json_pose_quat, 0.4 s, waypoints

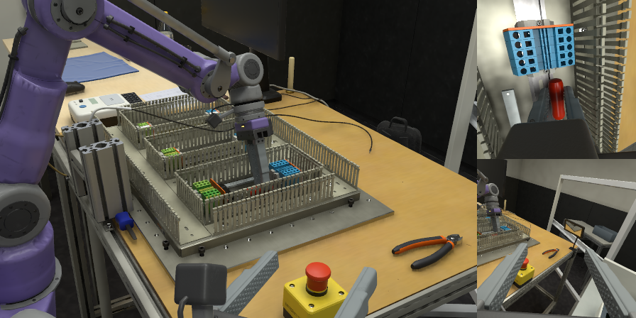R 486 -63 297, 23 97 -7, 96 -22 17, 80. L 309 505 48, 28 -29 -92, 64 -65 40, 20. Camera 520 -428 593, -24 86 -45, 96 27 0
{"right": {"position": [0.486, -0.063, 0.297], "rotation": [0.375, -0.533, -0.500, -0.570], "gripper": 0.080}, "left": {"position": [0.309, 0.505, 0.048], "rotation": [0.190, 0.906, 0.370, 0.078], "gripper": 0.020}}

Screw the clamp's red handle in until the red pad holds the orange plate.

{"left": {"position": [0.308, 0.505, 0.046], "rotation": [0.269, 0.887, 0.360, 0.108], "gripper": 0.034}}
